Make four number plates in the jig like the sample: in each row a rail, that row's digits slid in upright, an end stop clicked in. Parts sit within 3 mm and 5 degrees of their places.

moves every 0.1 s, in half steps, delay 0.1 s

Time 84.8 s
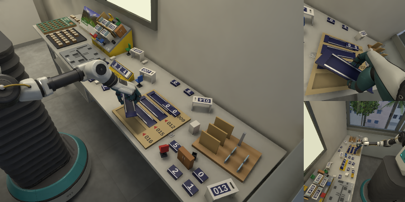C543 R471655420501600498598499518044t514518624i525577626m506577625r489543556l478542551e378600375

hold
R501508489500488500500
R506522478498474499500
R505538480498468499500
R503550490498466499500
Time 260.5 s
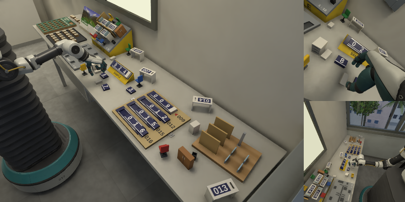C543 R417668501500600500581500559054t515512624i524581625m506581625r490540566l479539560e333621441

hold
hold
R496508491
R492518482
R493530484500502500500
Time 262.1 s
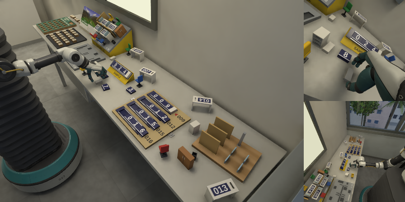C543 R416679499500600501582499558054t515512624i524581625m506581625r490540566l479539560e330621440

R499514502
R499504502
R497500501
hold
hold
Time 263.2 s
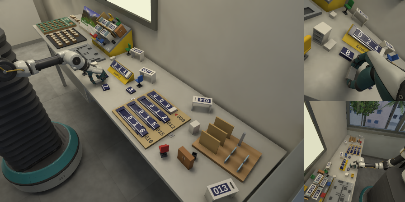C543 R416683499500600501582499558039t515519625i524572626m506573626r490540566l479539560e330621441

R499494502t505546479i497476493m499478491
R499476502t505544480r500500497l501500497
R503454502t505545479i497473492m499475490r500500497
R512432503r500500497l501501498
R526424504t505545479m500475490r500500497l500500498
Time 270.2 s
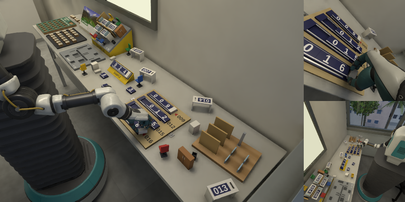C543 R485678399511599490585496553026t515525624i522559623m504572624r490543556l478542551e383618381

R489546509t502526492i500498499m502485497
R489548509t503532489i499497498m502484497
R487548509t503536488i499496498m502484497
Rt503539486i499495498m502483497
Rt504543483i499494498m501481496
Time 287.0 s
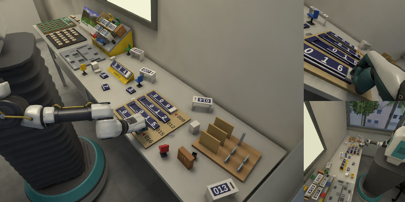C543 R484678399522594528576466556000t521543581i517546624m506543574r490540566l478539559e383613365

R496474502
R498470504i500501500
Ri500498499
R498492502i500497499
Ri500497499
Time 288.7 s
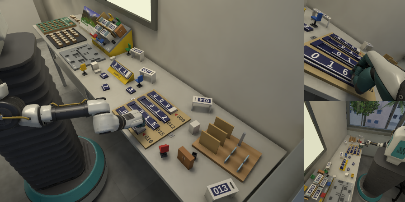C543 R481678403521594527576467556000t521544580i517548625m506543574r490540566l478539559e378615366

R502500496
R505498494
R505496494
R505496494
hold
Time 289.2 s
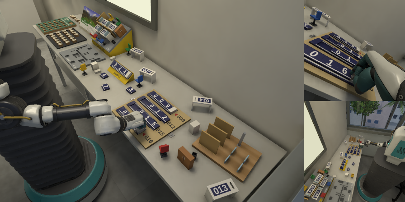C543 R482678402521594527576467556000t521544580i517548625m506543574r490540566l478539559e380615366

hold
hold
R498494500
R498490504
R495476506
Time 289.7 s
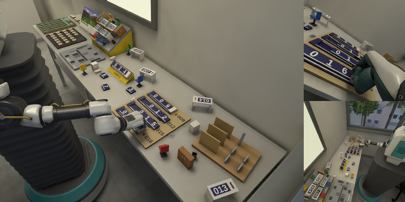C543 R482678402521594527576467556000t521544580i517548625m506543574r490540566l478539559e380614366

R493466509
R493474507
hold
hold
hold
R500472500500502502500
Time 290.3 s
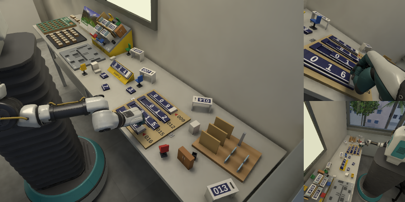C543 R481673403521594527576467556000t521544580i517548625m506543574r490540566l478539559e377615365

R498448500498508504500
R492444497493518509500
R490452497490526513500
R490466497490530515500
R493480495490532515500
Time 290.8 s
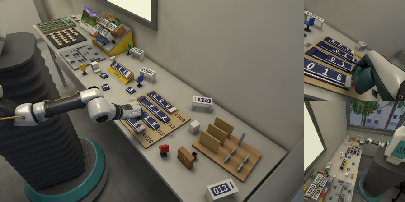C543 R480663402518596521584474548000t521544580i517548625m506543574r490540566l478539559e374615364

R491490495490532515500
R493494495488532515500
R493498493488532515500
R493498495488532515500
R491500495488530515500
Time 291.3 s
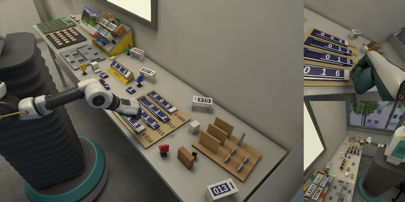C543 R478661399509599508597490522000t521544580i517548625m506543574r490540566l478539559e372619372

R493502495490528513500
R496502498493518509500
hold
hold
R498496502
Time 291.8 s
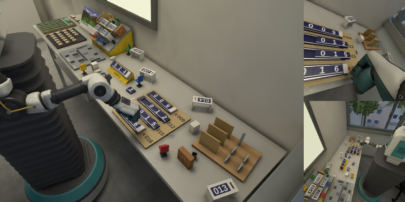C543 R476662398500600500600500503000t521544580i517548625m506543574r490540566l478539559e374620380

B500501501
B499504505
B497511511
B494520519
B491528527
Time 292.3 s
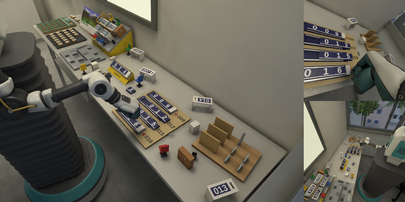C543 R475662403500600500600500506000t521544580i517548625m506543574r490540566l478539559e373620383

B488535535
B487540540
B485545545
B483550550
B482552553
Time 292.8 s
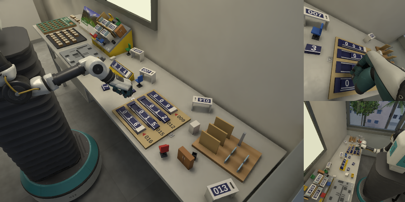C543 R464662441500600500598500520000t521544580i517548625m506543574r490540566l478539559e367620403

B481554554
B481555555
B481554555
B482552553
B483549549
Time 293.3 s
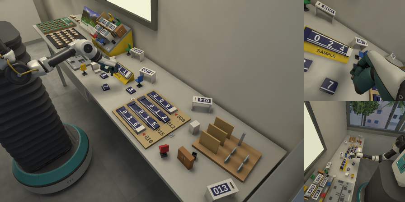C543 R439662489500600500592500540000t521544580i517548625m506543574r490540566l478539559e352620432

B485544545
B487539540
B489533532
B491526525
B494518518
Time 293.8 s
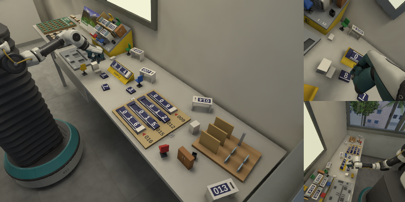C543 R415662520500600500585500553000t521544580i517548625m506543574r490540566l478539559e337620452

B497510511
hold
hold
hold
hold
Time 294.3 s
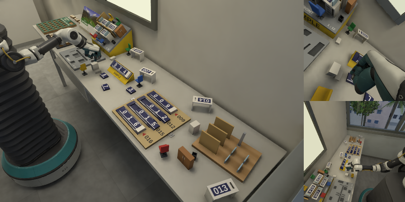C543 R411662524500600500583500555000t521544580i517548625m506543574r490540566l478539559e333620456

hold
hold
hold
hold
hold
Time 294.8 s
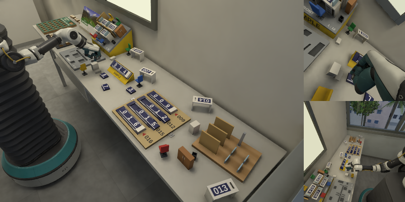C543 R410662525500600500583500555000t521544580i517548625m506543574r490540566l478539559e333620456

R495492513
R489486524500498500500
R490488520
hold
hold
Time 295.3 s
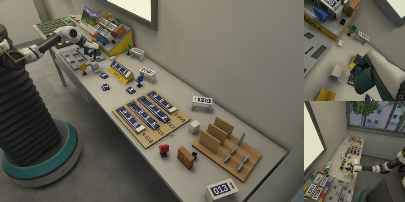C543 R409660528500600500583500556000t521544580i517548625m506543574r490540566l478539559e332621459

hold
hold
hold
R498496499
hold
hold
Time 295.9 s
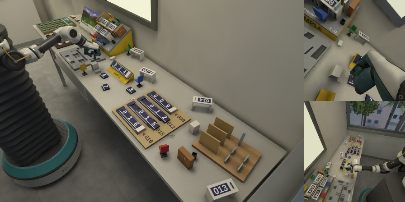C543 R409660528500600500583500556000t521544580i517548625m506543574r490540566l478539559e332621459

hold
Rt500500502i500503501m500500501
Rt499498518i499517504m500501512
Rt496481538i501532504m499510532
Rt495458540i504546500m499538546l501500500
Rt495449523i505540497m501559536
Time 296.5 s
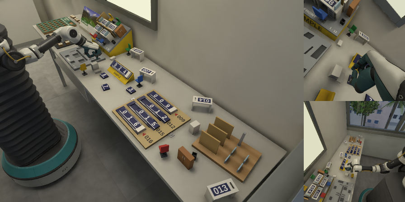C543 R409660528500600500583500556009t519535610i517570629m505547599r490540566l478539559e332620459

Ri506528495m501545516
Rt499482498m501528502
hold
Rt500497499
hold
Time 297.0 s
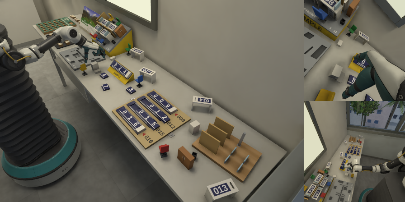C543 R409660528500600500583500556096t515489623i524606624m506606626r490540566l478539559e332620459

R499498502t500512501i500486501m500488500
R498500503t500516501
R498502503t500514501i500488500m500489500
Rt500512500i500489500m500489500
R499502502t500506500i500489500m500488500
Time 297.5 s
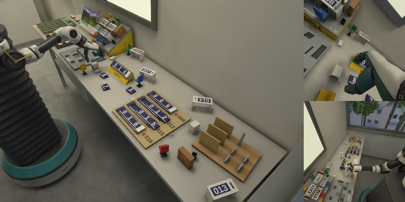C543 R409661528500600500583500556073t515504625i524590625m506593626r490540566l478539559e332621459

R497502500501498498500t500506500i500496500m500490500
R497502500t500504500i500497500
R497502500t500506500i500497500r500500499
R499502502t501520498i499489499m500492498r500500497l500500498
R499502502t500506500i500497500m500496499r500500499l501500500
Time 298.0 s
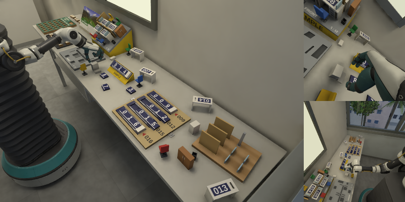C543 R409662528500600500582499557052t515514624i524580626m506581626r490540566l478539559e331621459

R499518502t500495500i500503500m500502500r500500501
R497550500500498500500l500500501
R497568500
R497564500
R499552502
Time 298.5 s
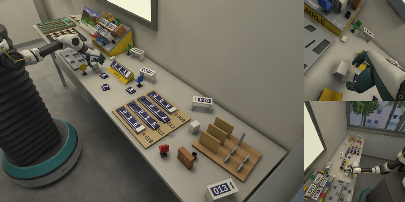C543 R409673528500600500582500558053t515513624i524581625m506581625r490540566l478539559e330621460

R499538502
R499526502
R499516502
R497508500
R497502500
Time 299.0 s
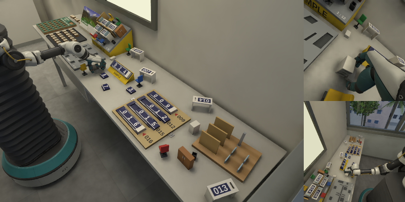C543 R409682528500600500582500558053t515513624i524581625m506581625r490540566l478539559e329621462

hold
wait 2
Rt500513500i500488500m500488500
hold
Ri500489500m500489500
Rt501513497i499496498m500497498r500500499
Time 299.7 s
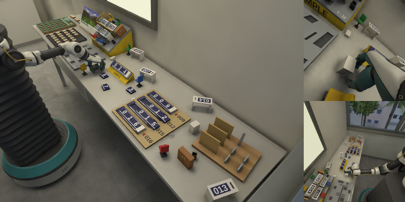C543 R409683528500600500582499558039t515520625i524573626m506573626r490540566l478539559e329621462

Rt503532490i498488496m500489495r500500497l501501498
Rt505547479i498479493m499481491
R500484500t505545479i498476493m499478491r500500497l501501497
R500458500t505546478i497473492m499475490r500500497
R508434493r500500497l500500498
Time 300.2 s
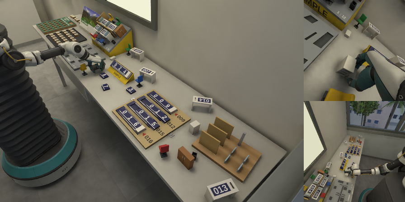C543 R409682528500600500582500558036t515523624i524574625m505574625r490540563l479540557e329621462

R520422485m500475490r500500497l500500498
R529436477r500500497l500500498
R535472472t505544480i499474492m500477491l500501498
R530498478t504542482i499475493m500478492r500501498l500501498
R516500490t504540483i498477493m500479492r500501498l500501498
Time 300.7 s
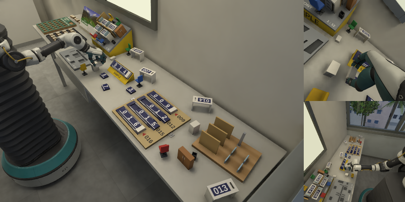C543 R415668523500600500582499558035t515523624i523573625m505573625r490540559l479540553e336619455

Rt504538485i497478494m500480493l500501498
Rt503536486i498479494m499481493r500501499
Rt503534487i498480495m499482494
Rr499501499
Rm500482494r499501499
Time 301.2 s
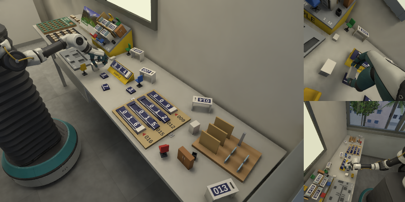C543 R417668522500600500582500558036t515523624i524573625m506573625r490542557l478542551e337619454

Rt504540483i498477493m500479492r499501499 B500497499
Rt505544480i498475492m500477491 B499493497
Rr500501500 B499487495
B499482493
B498477491
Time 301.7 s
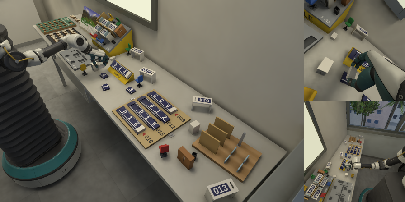C543 R419668519500600500582499557035t515523624i524573625m507573625r490543556l478542551e339619452

Rt505543481i497476493 B497472489
B497467488
Rt505542482i497477493m498478492 B497464486
B497461485
Rt505540483i497478494m498479492 B496457483
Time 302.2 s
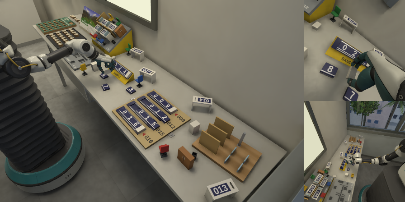C543 R432668502500600500585500553036t515523624i525573625m507573625r490543556l478542551e350619438

B496454482
Ri497478494 B495453481
B495451481
B495450481
B496450481
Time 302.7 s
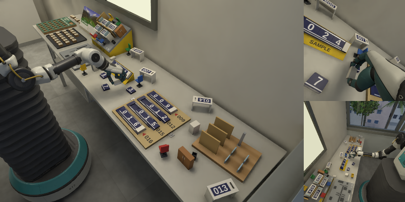C543 R451668474500600500588500547036t515523624i524573625m505573625r490543556l478542551e364619416

B495450480
B495450480
B495451481
B496453482
B496456483
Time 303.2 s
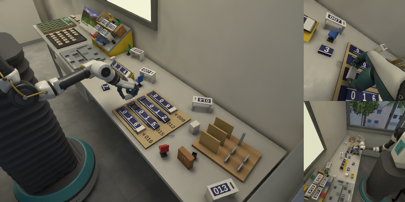C543 R469668442500600500591500541036t515523624i524573625m505573625r490543556l478542551e378619391

B496459484
B496462485
B497466486
B498470488
B498474490
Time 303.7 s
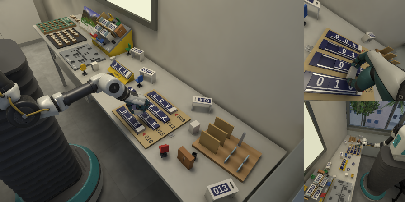C543 R482668415500600501594500535036t515523624i524573625m505573625r490543556l478542551e388619370

B498479492
B499485494
B499490496
B500495498
hold
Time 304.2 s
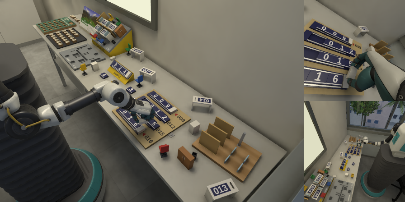C543 R488668402500600501594500533036t515523624i524573625m505573625r490543556l478542551e392619360

hold
Rt506541483i497477493m500479492
hold
hold
hold
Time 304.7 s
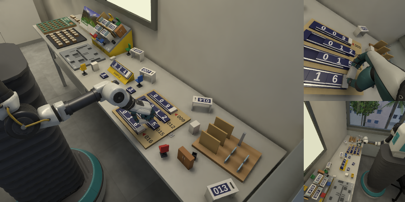C543 R488668403500600500595500533036t516523624i523573625m506573625r490543556l478542551e392619359

hold
hold
R518498499500490500500
R539498494500480500500
R553496491500474500500t503541482
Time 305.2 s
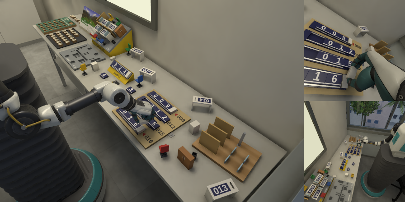C543 R489668402500600500594500535036t517522624i523573625m506573625r490543556l478542551e394618359

R556500490500472500500
R556510490500472500500
R551520491500474500500
R533530494501482498500
R514532497501490498500
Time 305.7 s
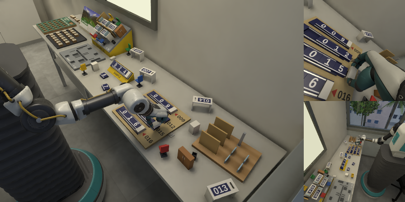C543 R504671399499600500582500557036t516523624i523573625m506573625r490543556l478542551e410612360

R502520501
hold
hold
hold
hold
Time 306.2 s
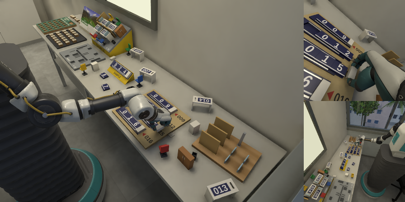C543 R506676399500600501579499561036t516523624i523573625m506573625r490543556l478542551e413610363

R497506501500498500500
R496512500500496500500
R497512503500496500500t503542482
R496508505
R487502516
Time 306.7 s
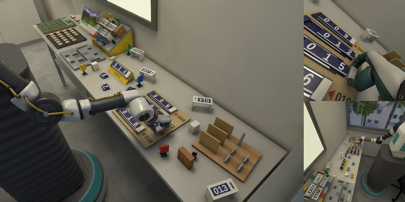C543 R506679399500600501578500563036t515523624i523573625m506573625r490543556l478542551e413610364

R477500525
R473498530
R475496529
R475496531
R477496530
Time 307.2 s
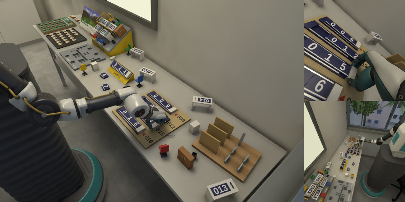C543 R501680406500600501578500563036t515523624i523573625m506573625r490543556l478542551e409613366

R481496525t503541483
R487496516
R493498508
R495500502
R496504500
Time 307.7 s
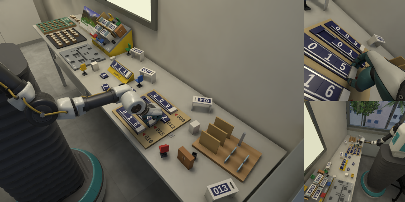C543 R498680410500600501578499563036t514523624i523573625m506573625r490543556l478542551e406615369

R496512498
R494520498
R493528497
R493536497t505543481i499477493m499479492
R491542496t506545480i498477493m499478492
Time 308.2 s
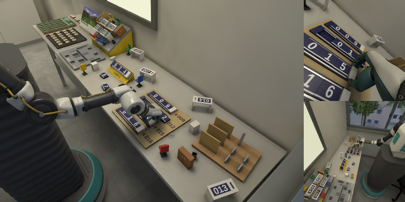C543 R498680410502600501578498563035t514522624i523572625m506572624r490543556l478542551e406614369

Rt506547478i498476493m500478492
R490542494t506548478
hold
R489542495
hold
R489544495
hold
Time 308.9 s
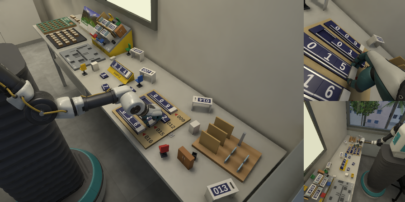C543 R498680410502600501578498562035t515521624i524572625m507572624r490543556l478542551e407614370

R489546495
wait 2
R493520497499500502500t502527493i498488498m499489497
R496498500500500500500t500501500i500499500m500499500
R499494502t500497500i500502500m500501500
R497494501501500498500t500496500i500504500m500503500
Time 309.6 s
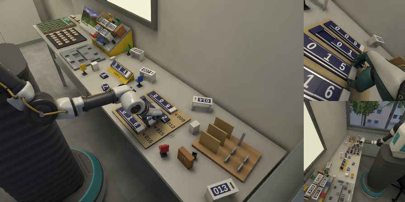C543 R498680410502600501578498562038t515519624i524572625m507573624r490543556l478542551e406615369

R494484498510500491500t500492499i500509500m500509500r500499502l500499501
R494472498519502484500t500493500i500506500r500500504l501498505
R493466495524502484500t500496500m500504500r500499504l500499503
R493466495524502484500t500500501m499500501r500497504l501498504
R493472491525502482500t500502501r500498504l501498503
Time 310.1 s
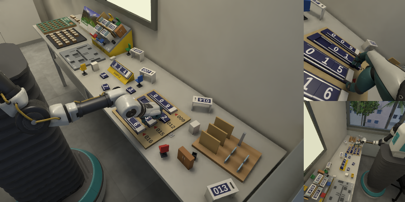C543 R498674410512598514578482560054t515511624i524580625m507581624r490542560l478540554e401616362

R494480487524502484500t500502500r500499505l501499503
R495488491515502491500i499500500r500501503
Rr500500502l500500502
Rr500500501
hold
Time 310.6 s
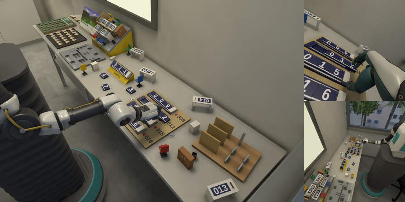C543 R497671408521594527577467555052t515513624i523580625m506580625r490540565l479539559e397616353

hold
hold
Rt504502501i501504500m500501500
Rt528516499i501516499m500513502r500499507l500500502
Rt549539487i502537492m500538499r499507532l500500515
Rt548559469i502551478m499557487r494547553l492523541
